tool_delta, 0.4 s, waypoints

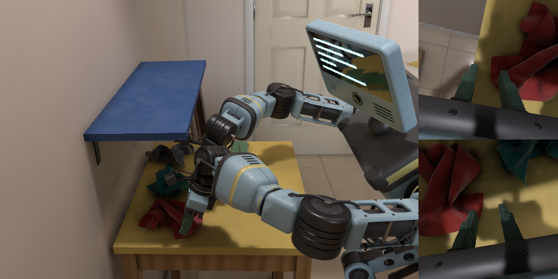R -67 662 1026, -37 93 1, 11 3 99, 32. L -93 663 862, -39 92 2, 6 0 100, 33. Base. Camera 715, -2 44 90, 100 5 0

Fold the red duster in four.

R508485539498479494500 L504508533500478500500 B500500500
